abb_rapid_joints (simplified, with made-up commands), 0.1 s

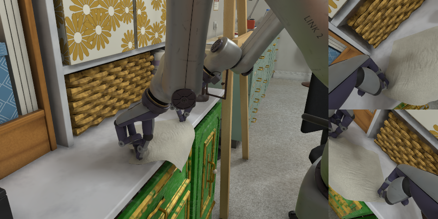R joints -31 61 98 -129 9 109, 528 196 795, 4 0 -100, 71 71 3, 0, tips 14 47 135, 22 52 137, 5 36 91, -11 28 71. L joints 37 20 140 -159 30 141, 404 428 795, -7 5 -100, -88 -47 3, 0, tips 14 -45 136, 22 -50 136, 6 -35 90, -11 -28 70. Camera -113 682 1135, 78 -51 -36, -55 -84 -1
T_ROB_R: MoveAbsJ [-31.2,60.5,98.0,-129.4,9.5,108.8], v10, fine, tool0;
T_ROB_R: g_MoveTo 0.0;
T_ROB_R: Set_thumb [14.0,47.4,135.1];
T_ROB_R: Set_index [22.4,51.8,137.0];
T_ROB_R: Set_middle [5.5,36.3,91.3];
T_ROB_R: Set_ring [-11.0,28.1,70.8];
T_ROB_L: MoveAbsJ [36.8,20.4,139.9,-158.9,30.1,141.2], v10, fine, tool0;
T_ROB_L: g_MoveTo 0.0;
T_ROB_L: Set_thumb [14.1,-45.0,136.0];
T_ROB_L: Set_index [22.3,-50.2,136.3];
T_ROB_L: Set_middle [5.5,-35.3,89.9];
T_ROB_L: Set_ring [-11.0,-27.9,70.4];

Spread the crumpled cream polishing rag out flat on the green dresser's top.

T_ROB_R: MoveAbsJ [-30.7,60.7,98.0,-132.1,9.4,111.7], v150, fine, tool0;
T_ROB_R: Set_thumb [21.5,81.7,117.1];
T_ROB_R: Set_index [19.4,14.9,111.9];
T_ROB_R: Set_middle [5.5,34.2,86.4];
T_ROB_R: Set_ring [-11.0,28.6,70.6];
T_ROB_L: MoveAbsJ [36.3,21.5,138.3,-157.6,29.6,140.2], v80, fine, tool0;
T_ROB_L: Set_thumb [21.3,-82.0,117.3];
T_ROB_L: Set_index [19.5,-15.8,112.2];
T_ROB_L: Set_middle [5.5,-33.3,85.8];
T_ROB_L: Set_ring [-10.9,-28.1,70.7];
